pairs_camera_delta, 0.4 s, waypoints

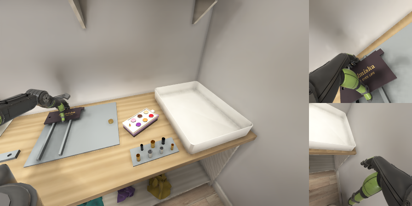R 418 163 284, 0 79 61, 39 -56 73, 96, tips 15 -12 123, 21 106 124, 4 106 125, -13 107 122, -28 104 102. L -534 66 752, -1 80 60, 29 58 -76, 94, tips 16 10 121, 21 -98 125, 4 -99 125, -13 -98 121, -28 -97 106. Base. Camera 545, 0 -79 -61

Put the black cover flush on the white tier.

R: position x=+0 y=+0 z=+0 rotation rx=+0.0 ry=-0.1 rz=+0.1 | L: position x=+0 y=-4 z=-3 rotation rx=+0.1 ry=+0.0 rz=+0.0 grip=-17 thumb thumb_x=+0 thumb_y=-42 thumb_z=+5 index index_x=+0 index_y=+18 index_z=+4 middle middle_x=+0 middle_y=+7 middle_z=+1 ring ring_x=+1 ring_y=+3 ring_z=+1 little little_x=+0 little_y=+0 little_z=+0 | base forward=+0 left=+0 turn_left=+0.0
